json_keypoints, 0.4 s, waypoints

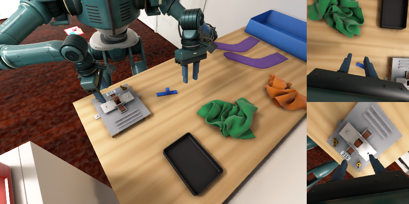R 396 -92 84, 0 14 -99, 98 -22 -3, 66. L 447 257 127, 34 5 -94, 17 -99 0, 36. Base. Camera 817 -14 539, -57 18 -80, 27 96 2
{"right": {"points": [396.7, -109.1, 202.3, 354.4, -82.6, 85.0, 438.1, -101.2, 82.0]}, "left": {"points": [406.4, 250.6, 239.3, 451.5, 229.4, 126.6, 442.0, 284.8, 126.4]}, "base": [0.0, 0.0, 0.000]}

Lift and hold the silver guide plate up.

{"right": {"points": [422.5, -92.6, 203.7, 370.9, -67.3, 90.0, 454.1, -46.8, 89.0]}, "left": {"points": [406.4, 249.8, 238.8, 451.5, 228.5, 126.1, 442.0, 284.0, 125.9]}, "base": [-0.5, -0.4, 0.000]}
